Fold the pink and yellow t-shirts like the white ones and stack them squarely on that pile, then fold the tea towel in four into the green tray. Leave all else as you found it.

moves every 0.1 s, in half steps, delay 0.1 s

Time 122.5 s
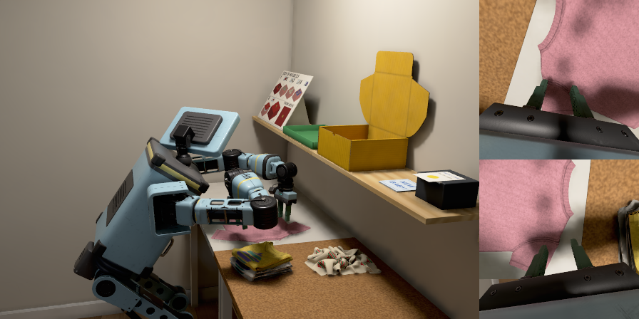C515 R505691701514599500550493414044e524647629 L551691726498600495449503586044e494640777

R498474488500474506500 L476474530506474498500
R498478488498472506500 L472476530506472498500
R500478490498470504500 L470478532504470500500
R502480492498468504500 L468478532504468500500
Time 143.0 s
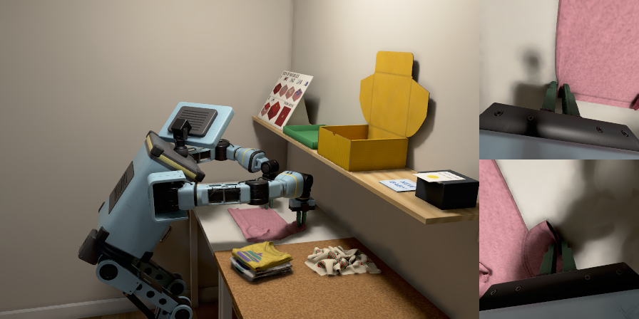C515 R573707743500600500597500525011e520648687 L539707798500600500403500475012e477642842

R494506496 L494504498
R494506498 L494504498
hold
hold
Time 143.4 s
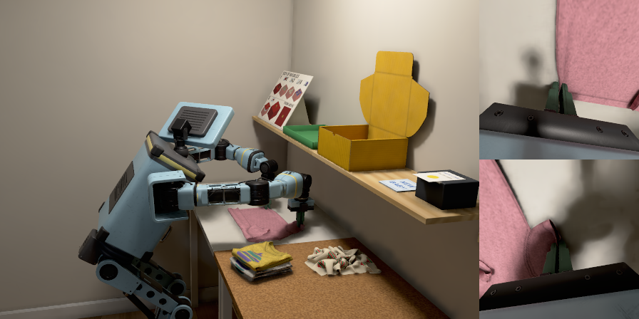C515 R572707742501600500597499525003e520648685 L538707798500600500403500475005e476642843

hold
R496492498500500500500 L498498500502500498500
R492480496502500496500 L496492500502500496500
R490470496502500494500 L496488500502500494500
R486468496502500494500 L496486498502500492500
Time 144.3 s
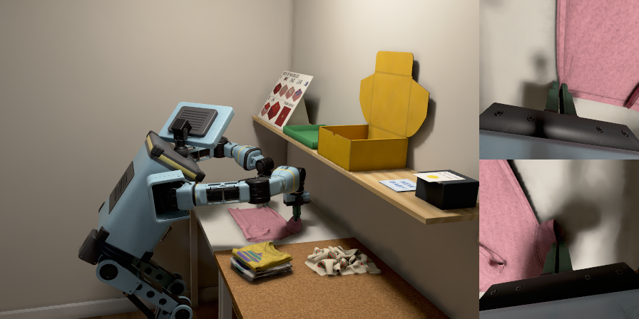C515 R568698741507600502596493525003e520642677 L536704797507600502403507475005e474639846

R472468492504500492500 L490488496502500492500
R468470490504500492500 L488488496502500492500e488482510
R464472488502500492500 L486488496502500490500
R460474489502500492500e492476466 L484490496502500490500
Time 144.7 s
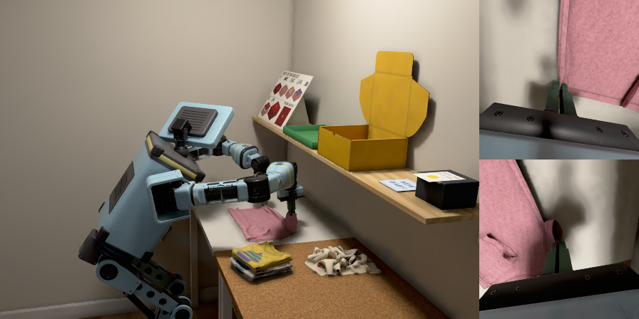C515 R561691739514599504596486525003e519638668 L534701797513599503404514475005e472636848

R456476489504500492500 L484492496504500492500
R454482487502500492500 L484492494504500492500
R454488485502500490500 L484494494502500490500
R454490485504500490500 L482496494502500490500
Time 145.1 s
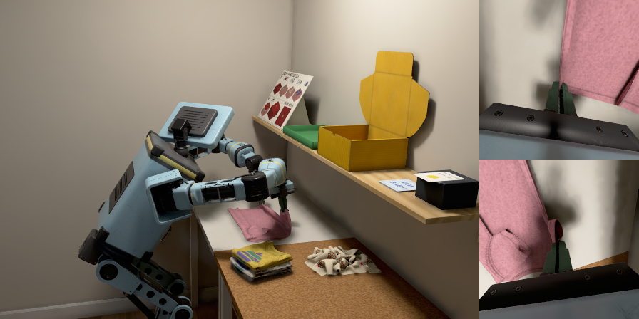C515 R552686737521598505595479525003e516634660 L531699796521598506405521476005e470633850

R452494487504500492500 L482498494502500490500
R452500487502500492500 L482498494502500490500
R452506487502500490500 L482500496504500492500
R454510487502500490500e492494478 L484502496504500492500
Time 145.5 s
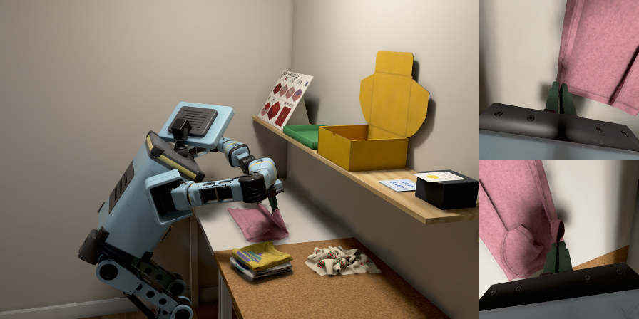C515 R541685734528596507593471524003e514633653 L527698795528596507407529476005e467632853

R456514487504500492500e492494484 L484504494502500490500
R460518489504500492500e494500484 L484506496502500490500
R462522488502500492500e498510488 L486508496504500492500
R466524488502500492500e498508492 L488508496504500492500
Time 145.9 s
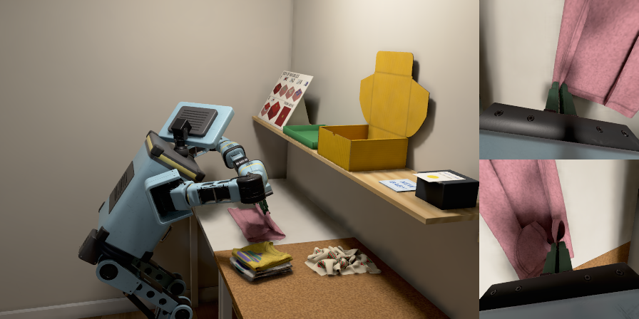C515 R532688731535593510590463523003e512632649 L523699794535593509410536476005e466632854

R470526490502500492500e500510496 L490508496502500490500
R472528492502500492500 L490510496502500492500
R476528494502500492500 L492510498502500492500
R480528494502500494500 L492512498502500492500
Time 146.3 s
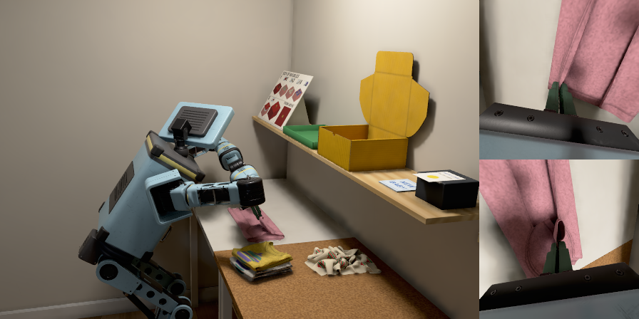C515 R525694730541590511588457523003e512634647 L521701793541591511412542477005e466632854

R484528494502500494500 L494510498502500494500
R486528496502500494500 L494510498502500494500
R490526496502500494500 L496510498502500494500
R492522498502500494500 L498508500502500494500
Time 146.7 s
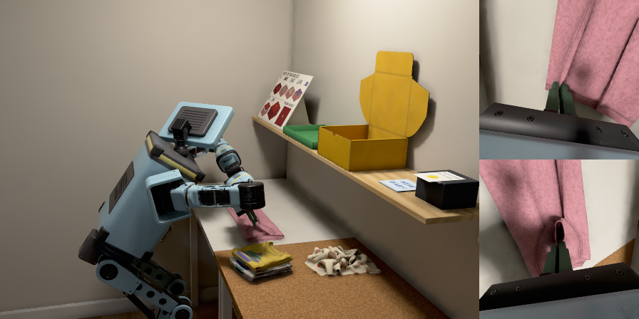C515 R521700728546588512585453522003e513638647 L520703792546588512415547478005e466633855

R496514500 L498504500e502498496
Le500494498
R500500500 L500500500
hold
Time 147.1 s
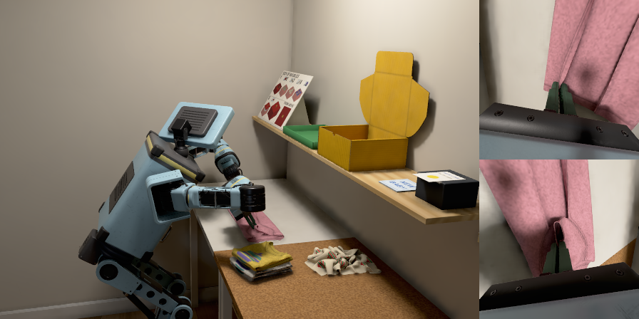C515 R520703728548587513584450522003e514641648 L519704792548587513416550478005e466633854

R500500500500500500517 L500500500500500500516
R498500498498500504500 L498500500498500506500
R494500498496500510500 L496498498496500512500
R494498498496500516500 L494496498496500514500
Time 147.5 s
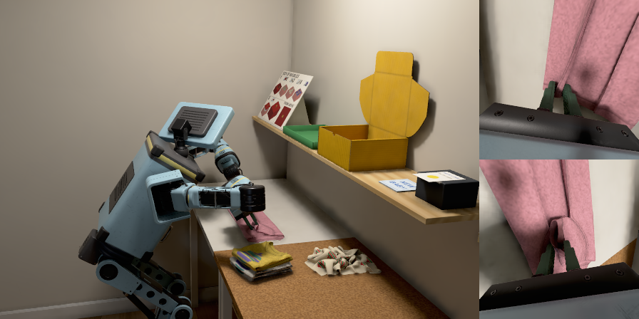C515 R520703728547587512585451522020e514641648 L519704792547588512415548478021e466633854

R494498498496500518500e498488500 L492498498496500516500
R494498498496500516500 L494498498496500516500
R492498498496500514500 L494498498496500514500
R492500498494500516500 L492500498496500516500
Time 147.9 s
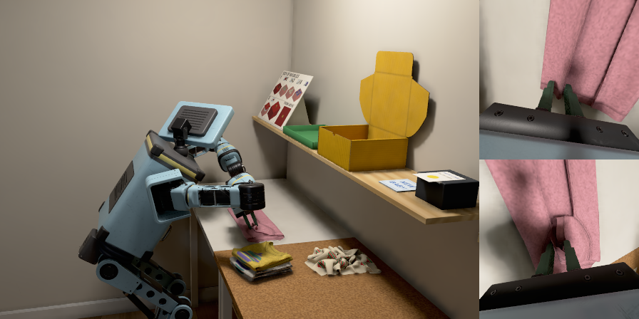C515 R519702728536593510590462523020e513638647 L518703792536593510410538477021e466632854

R492500498494500518503 L492500498494500518503
R490500498494500520500 L492500496494500520500
R488500496494500520500 L490500498494500520500
R488500496494500518500 L490500496494500518500
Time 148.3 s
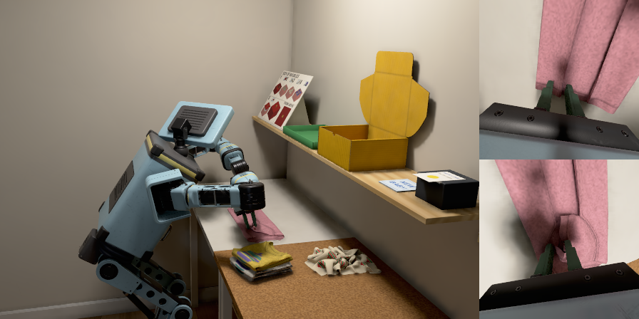C515 R516702727524597506594476524023e513638648 L516703792524597506406524476024e467633854

R486500496496500516500 L490500498496500516500
R486500496496500514500 L488498496496500514500
R484498494496500512503 L486498496496500514500
R482498494496500512500 L486498496496500512503
